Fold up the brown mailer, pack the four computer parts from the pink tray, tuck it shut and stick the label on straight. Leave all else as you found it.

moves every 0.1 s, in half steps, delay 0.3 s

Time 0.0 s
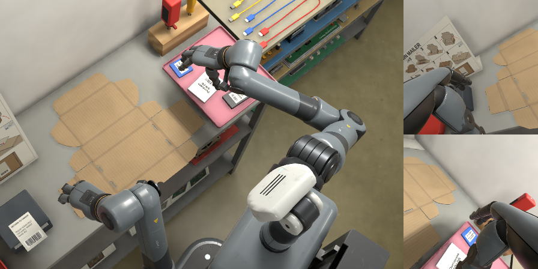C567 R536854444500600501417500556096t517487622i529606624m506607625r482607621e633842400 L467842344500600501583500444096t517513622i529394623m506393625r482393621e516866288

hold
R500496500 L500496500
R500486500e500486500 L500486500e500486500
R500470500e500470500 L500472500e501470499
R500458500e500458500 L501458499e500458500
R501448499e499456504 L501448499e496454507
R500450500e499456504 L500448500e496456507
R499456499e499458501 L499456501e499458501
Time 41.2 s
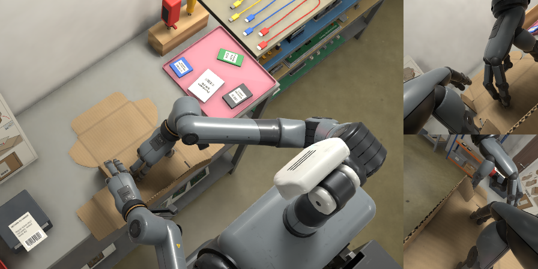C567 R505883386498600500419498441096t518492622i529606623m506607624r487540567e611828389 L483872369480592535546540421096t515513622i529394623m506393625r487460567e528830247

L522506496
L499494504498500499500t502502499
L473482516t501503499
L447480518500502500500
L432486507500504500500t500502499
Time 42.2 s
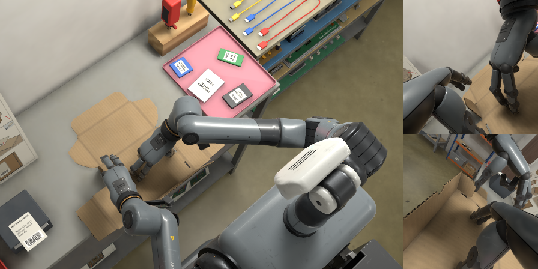C567 R505883386498600500419498441096t518492623i529606623m506607625r487540567e611828389 L480868370483594530546534418096t518513622i529394623m506393625r487460567e521831249

hold
hold
hold
Rm500499501
Rt501500500
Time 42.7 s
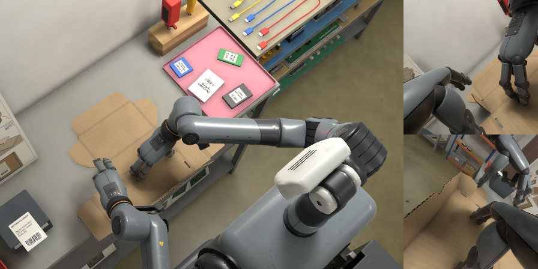C567 R505883386497600500419498441096t517492623i529606623m506607625r487540567e611828389 L475867367484594530543534416096t517513622i529394623m506393625r487460567e515829246

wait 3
L506500490493514496500
L514498478487528494500
L515496471484532494500
L516496469484534494500
L522496463495534496500
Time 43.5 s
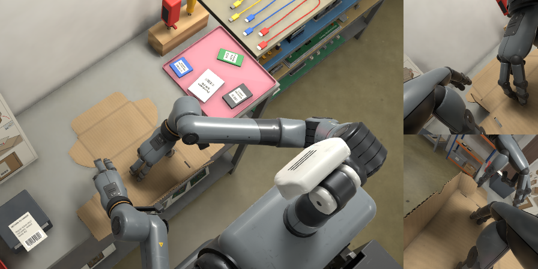C567 R505883386498600500419498441096t518492622i529606623m506607624r487540567e611828389 L476867366486595529540532414096t517513622i529394623m506393625r487460567e512827244

L527498457510532498500
L532498451518532500500
L529496451521530500500
L517504456525524498500
Rt500500499 L505510464530518499500
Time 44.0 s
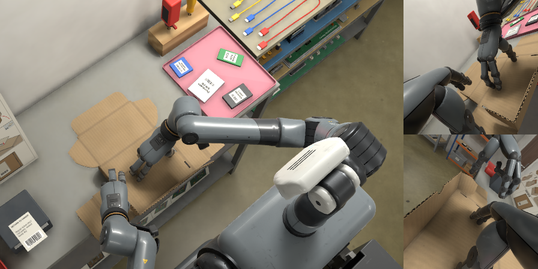C567 R505883386498600500420498441096t518492622i529606623m506607624r487540567e611828389 L483866356497596526512527404096t517513622i529394623m506393625r487460567e494812233

L492516469534510498500
L484522473537506498500
Rm500498502 L480528474538502496500
Rt500500501 L480534474538502496500
L480544480538500496500
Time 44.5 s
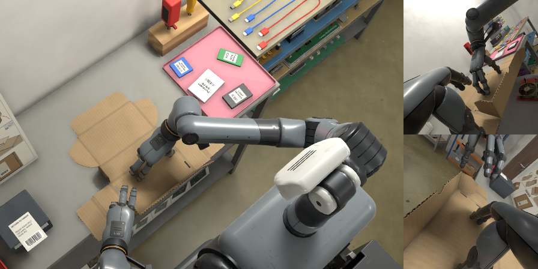C567 R505883386498600500419498441096t518492622i529606623m506607624r487540567e611828389 L488867346503586550494550414096t517513622i529394623m506393625r487460567e494799222

L479552487535500496500
L473538513523500499500
L464516538508500499500
L466484542
L477458533496500499500
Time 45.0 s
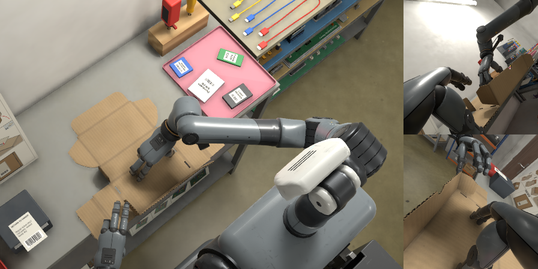C567 R505883386497600500419498441096t518492622i529606623m506607625r487540567e611828389 L483876340506563577495577437096t517513622i529394623m506393625r487460567e497807226

L495436527492500501500
R507524498 L512426532489500501500
L530430542486500501500t498495502
L539442550485500502500t497494502
L545458552485500502500t497492502
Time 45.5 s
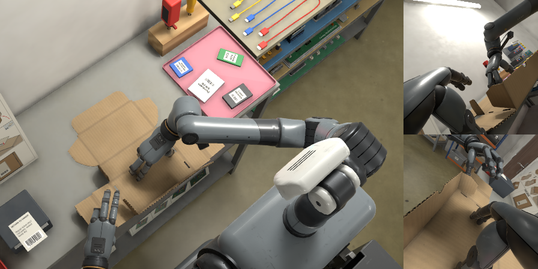C567 R505883387497600501419498441096t518492623i529606623m506607625r487540567e611828389 L477872348507562578495579438096t519516621i529394623m506393625r487460567e493808229

Rt499500499 L540474548487500502500t497492503
L522490530492502501500t498494502
L497502503494502500500
L467518471501500498500t501497501
Rt498500500m500497501 L451532447506500500500
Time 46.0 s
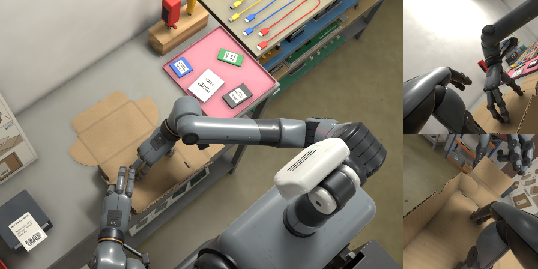C567 R505883387497600500419498442096t518492622i529606623m506608625r487540567e611828389 L488857359505573568494569427096t516513622i529394623m506393625r487460567e495808228

L480536429497500500500t502500500
Rm500496501 L518530428489500501500t502501500
Rm500497502 L525518453t501503499
hold
L499502502498500499500t500503499
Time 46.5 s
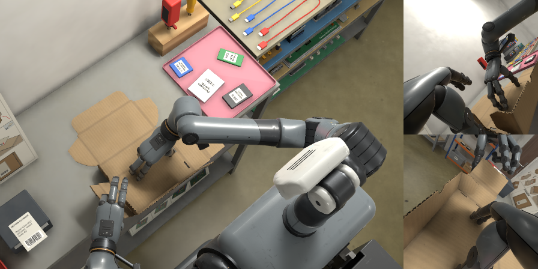C567 R505883387498600500419498442096t518491621i529606623m506607624r487540567e611828389 L483862350506574567493567426096t516509623i529394623m506393625r487460567e493802224

Rm500496502
hold
Rm500496502
hold
hold
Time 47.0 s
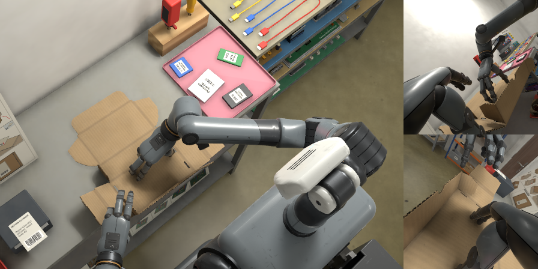C567 R505883387498600500419498442096t517492622i529606623m506608624r487540567e611828389 L486864344505576564494565424096t517513622i529394623m506393625r487460567e495799221

hold
Rm500495502
hold
hold
Rt499500500
hold
hold
Rm500495502
hold
hold
hold
Rm500494502
Rt500501500
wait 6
Rm500494503
hold
hold
hold
R507498498t499510504i500498501m500494501 L501478511487506502500
R507472501501500493500t499516503i499492502m500490500 L506454524476512503500
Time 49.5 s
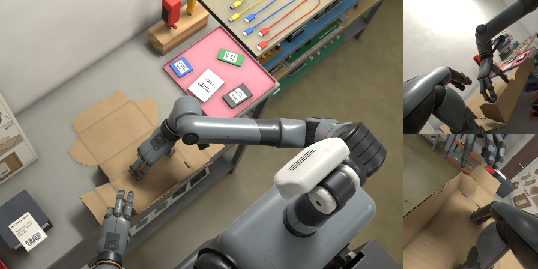C567 R505883387497600500419498442096t518492621i529606623m506608625r487540567e611828389 L486864344505576564494564424096t517513622i529394623m506393625r487460567e495799221

R504440517495506506500t499517501i499489501m500489499 L509450535470514503500
R507420535487510518500t500508499i499488500m500491499e533494502 L514460539470510503500
R511416542483514522500t500505499i499490499m500489499 L517480547469500505500
R513422546482514527500i499489500m500488500 L522500557471492506500
R521448558482512530500t500508500i500498501m500498500 L524510564471488506500
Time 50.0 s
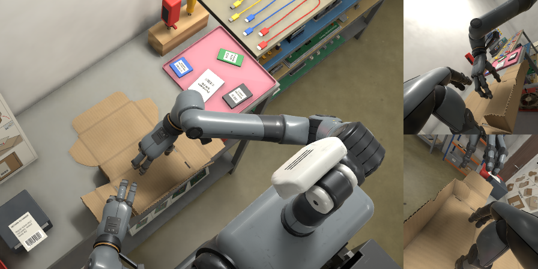C567 R506874389494600497417494444072t517508624i528596625m506597625r487540567e613827390 L487856349508586550486550415096t517513622i529394623m506393625r487460567e485792223

R533476572482510530500t501518498i500493500m500495499r500500497 L523516568471486506500
R544500584482508530500t500499500i500497500m500497500r500501500 L524520569471486506500
R550516589482506530500t500505499i500494499m500493499r500500499 L526522568471488506500
R549526580484506531500t500490501i500499500m500498501r500500501 L523528562472490505500
R544532565484504531500 L519540551478490504500
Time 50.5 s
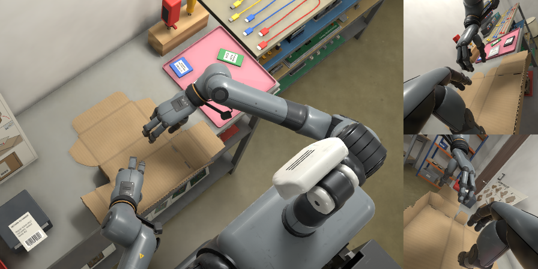C567 R510860401471595485417467455054t517516624i527587625m506587625r487540566e624825389 L493857362502596527491527404096t517513622i529394623m506393625r487460567e476802239

R537538546484502531500i500501500r500500501 L510562528487494502500
R527544529485500529500t500497500 L503580508496498502500
R518552513490500521500 L500576497
R509554505 L501560496
R503536503 L501534496510500506500
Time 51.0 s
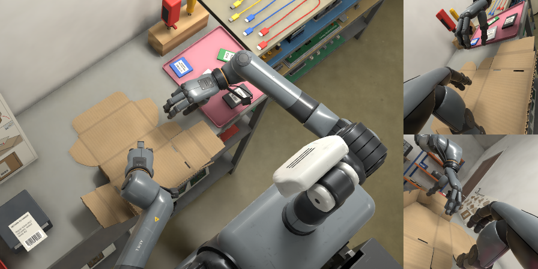C567 R523867421443577472431436466055t517511624i527583625m506583625r487540566e627827386 L498870377496600504499504400096t517513622i529394623m506393625r487460567e476818262

R500514503500500500500 L505514494519500514500
L508502491524500518500
L509500489524500521500
R500504497 L508502491524502521500
R494508495 L508504494524502518500e560514465
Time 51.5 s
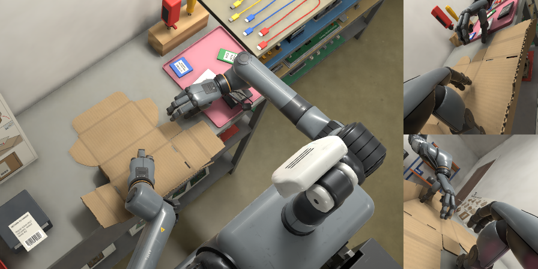C567 R524876422437572469436430468055t517511624i527583625m506583625r487540567e621829385 L498880376489599513499513401096t516514621i529394623m506393625r487460567e484823259

R481506486 L504504495515500510500t502499500
R466502475
R460500470
R463500470 Lt503499501
R477500480 L495506503489498491500t504499501
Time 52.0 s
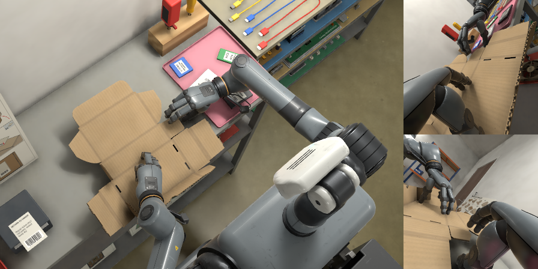C567 R521877420437572469436430468055t517511624i527583625m506583625r487540567e620829384 L500879375475592530495530405096t515513621i529394623m506393625r487460567e497826251

R492500493 L490510505479498482500
L488512508474500478500t504499500m500501500
R496500502501500498500 L489514509473498476500
R487484499504500493500 L491518508473498476500
R477470496506502484500 L492520506474498478500t503496501
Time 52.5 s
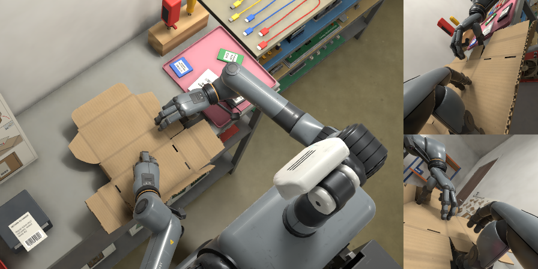C567 R515877415438572469436430468056t517510624i527583625m506583625r487540567e617830382 L499880375483596520498520402096t516514621i529394623m506392624r487460567e491825254

R464466484510504480500 L495518503483500485500t503496502
R456472472510506480500
R449488464509508481500t499502499 Lt499500501m500499502
R448506465509510481500 L498518496494498498500t498500500
R456520472507510483500t500503499
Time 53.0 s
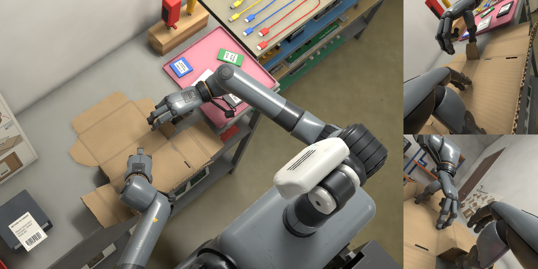C567 R510871412446580475427441466057t517509624i527583625m506583625r487540567e619829383 L498881377499600502499502400096t520512622i529394623m506394623r487460567e479820265

R465528480506510487500t500503500 Lt498501499
R476530487504510490500 Lt498501499
R485528492502508494500t501502501 Lt498502499
R490524496503508497500 Lt498501500m500498502
R491522498501506498500
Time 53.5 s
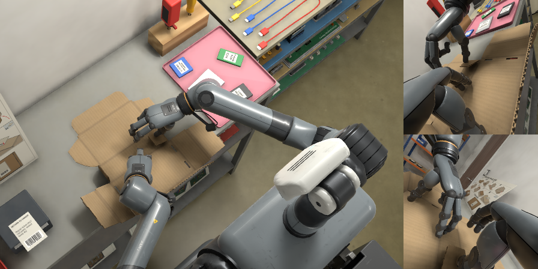C567 R499875405458589484416455469056t516511623i527583625m506583625r487540567e616830383 L498881377500600504500504400096t518512622i529394623m506394624r487460567e479820264

R494522498 L497518497
R496522499498500499500
R494522500 Lm500499500
R493522499
Rt501499501 Lm500498500
